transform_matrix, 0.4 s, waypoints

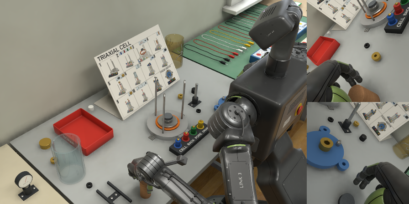R 243 -364 52, -2 0 -100, 86 51 -2, 50, tips 15 14 124, 24 80 125, 6 79 125, -10 40 66, -21 40 60. L 204 394 66, -1 0 -100, -87 50 1, 51, tips 15 -14 124, 24 -80 125, 6 -80 125, -10 -41 66, -22 -39 59. Base. Camera -288 909 965, 53 -59 -62, -74 -67 1
right matrix: -0.506 0.862 -0.024 0.243 0.863 0.506 -0.002 -0.364 0.011 -0.022 -1.000 0.052; gripper: 0.050; thumb: 0.015 0.014 0.124; index: 0.024 0.080 0.125; middle: 0.006 0.079 0.125; ring: -0.010 0.040 0.066; little: -0.021 0.040 0.060
left matrix: -0.497 -0.868 -0.009 0.204 -0.868 0.497 -0.004 0.394 0.008 0.006 -1.000 0.066; gripper: 0.051; thumb: 0.015 -0.014 0.124; index: 0.024 -0.080 0.125; middle: 0.006 -0.080 0.125; ring: -0.010 -0.041 0.066; little: -0.022 -0.039 0.059
base: 0.000 0.000 0.000

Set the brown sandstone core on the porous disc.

right matrix: -0.505 0.862 -0.025 0.243 0.863 0.506 -0.001 -0.364 0.012 -0.022 -1.000 0.052; gripper: 0.051; middle: 0.006 0.080 0.125; ring: -0.010 0.040 0.065
left matrix: -0.497 -0.868 -0.007 0.204 -0.868 0.497 -0.002 0.395 0.006 0.005 -1.000 0.063; gripper: 0.050; thumb: 0.015 -0.016 0.124; index: 0.024 -0.078 0.125; middle: 0.006 -0.078 0.125; ring: -0.010 -0.041 0.065; little: -0.021 -0.039 0.059
